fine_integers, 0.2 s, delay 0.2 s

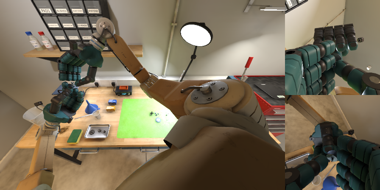R 570 -108 463, 15 73 -66, 86 23 45, 16, tips 0 -22 180, 43 19 183, 14 19 183, -14 19 183, -43 19 183. L 575 -64 410, -5 -74 67, -58 57 58, 0, tips 0 15 179, 43 -6 183, 14 -6 183, -14 -6 183, -43 -6 183. Camera 79 -61 731, 49 -51 -70, -72 -70 0
57020,-10831,46283,-14003,-22185,-11025,1580,0,-2238,18021,4273,1922,18346,1425,1922,18346,-1424,1922,18346,-4273,1922,18346,57517,-6422,41021,7934,-3062,5656,0,0,1523,17946,4273,-577,18274,1424,-581,18276,-1424,-575,18273,-4273,-575,18273

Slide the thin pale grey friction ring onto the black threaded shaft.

56482,-13390,48578,-13998,-22185,-11030,1606,0,-2259,18013,4273,1936,18341,1424,1936,18341,-1424,1936,18341,-4273,1936,18341,57519,-6435,41023,7937,-3065,5654,0,0,1042,17759,4273,-389,18179,1424,-269,18166,-1424,-386,18178,-4273,-386,18177
